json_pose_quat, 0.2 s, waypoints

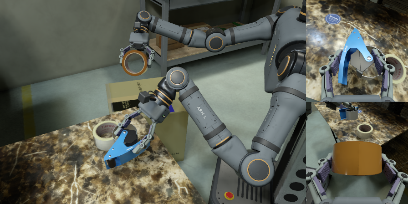R 623 112 155, -16 87 -47, 98 18 -1, 99. L 507 465 110, 45 64 -62, 88 -44 18, 70. Camera 267 949 651, 26 -76 -60, -95 -32 0
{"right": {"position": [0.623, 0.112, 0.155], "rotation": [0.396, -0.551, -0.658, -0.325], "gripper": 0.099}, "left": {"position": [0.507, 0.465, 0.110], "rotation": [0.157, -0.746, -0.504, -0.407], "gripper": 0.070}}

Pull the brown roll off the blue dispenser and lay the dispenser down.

{"right": {"position": [0.623, 0.112, 0.156], "rotation": [0.398, -0.551, -0.659, -0.322], "gripper": 0.060}, "left": {"position": [0.483, 0.520, 0.085], "rotation": [0.261, -0.724, -0.487, -0.414], "gripper": 0.061}}
